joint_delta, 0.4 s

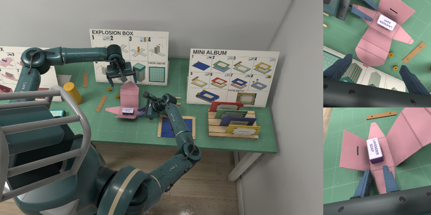R joints 57 20 -71 66 -72 68 -80, 483 16 17, -24 72 -66, 95 32 0, 26. L joints 102 24 -108 80 -79 78 -93, 541 118 157, 5 0 -100, -56 82 -3, 106. Torso joints 384. Base. Camera -4 -377 1056, 46 24 -85, 43 -90 -3

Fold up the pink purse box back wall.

R500500500500500500500500 L409542564329709568612500 B500500500
